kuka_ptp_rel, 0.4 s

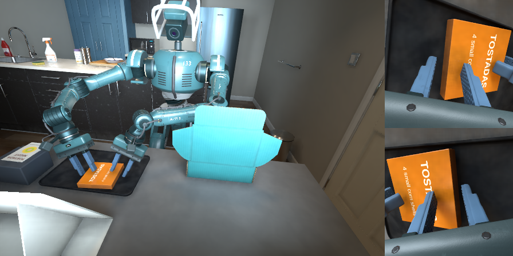R joints 68 46 -72 75 92 -68 15, 578 -235 31, 18 40 -90, 18 -91 -38, 36. L joints 73 1 -81 63 67 -62 63, 566 -122 32, 27 -39 -88, -4 -92 39, 36. Torso joints 335. Base. Camera 1045 164 477, -89 -5 -46, -9 99 5

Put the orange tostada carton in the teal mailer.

R: PTP_REL {A1 0.02, A2 -1.01, A3 -0.19, A4 0.81, A5 -0.96, A6 0.27, A7 1.92}
L: PTP_REL {A1 0.11, A2 -2.60, A3 0.20, A4 -3.24, A5 -0.01, A6 0.22, A7 -0.69}
